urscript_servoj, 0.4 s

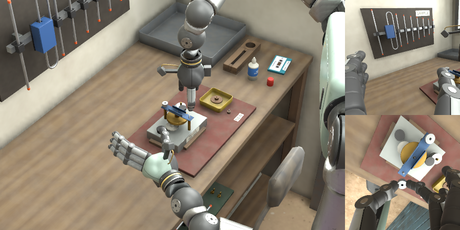R joints 121 33 -126 115 -62 16 -115, 483 -173 155, 1 0 -100, 22 -97 0, 11, tips 0 -16 144, 23 77 145, 0 13 146, -23 78 145. L joints 0 9 5 114 -50 0 100, 577 72 225, 66 -74 14, -70 -67 -24, 126, tips 0 76 145, 23 -74 147, 0 -74 147, -23 -74 147. Torso joints 680. Base. Camera 278 1133 1249, 15 -74 -65, -98 -18 -1
servoj([2.1185, 0.5675, -2.2023, 2.0098, -1.0900, 0.2752, -2.0012]) # right
rq_move(232) # right
set_thumb([0.000, -0.016, 0.144]) # right
set_index([0.023, 0.077, 0.145]) # right
set_middle([0.000, 0.013, 0.146]) # right
set_ring([-0.023, 0.078, 0.145]) # right
servoj([-0.0009, 0.1554, 0.0868, 1.9905, -0.8641, -0.0055, 1.7533]) # left
rq_move(0) # left
set_thumb([0.000, 0.076, 0.145]) # left
set_index([0.023, -0.074, 0.147]) # left
set_middle([0.000, -0.074, 0.147]) # left
set_ring([-0.023, -0.074, 0.147]) # left
set_torso([0.680])
set_base([0.000, 0.000, 0.0000])

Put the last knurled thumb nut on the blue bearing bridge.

servoj([2.0745, 0.5675, -2.2005, 1.9933, -1.0887, 0.2405, -2.2603]) # right
rq_move(255) # right
set_thumb([0.000, -0.007, 0.141]) # right
set_index([0.023, 0.077, 0.146]) # right
set_middle([0.000, -0.001, 0.139]) # right
servoj([-0.0010, 0.1555, 0.0871, 1.9923, -0.8644, -0.0062, 1.7547]) # left
set_base([0.000, 0.000, 0.0001])
